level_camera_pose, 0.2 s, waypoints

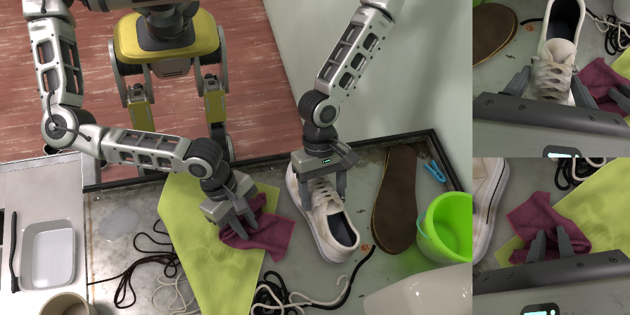R 56 834 254, 44 81 -39, -66 0 -75, 22. L 215 796 310, 18 82 -55, -95 0 -31, 71. Camera 1741, 3 89 45, 100 -4 0
R514708313544581461434500425022 L554699327518582445405500469071

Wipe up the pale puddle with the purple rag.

R514708313544581461434500425012 L554699327518582445405500469061
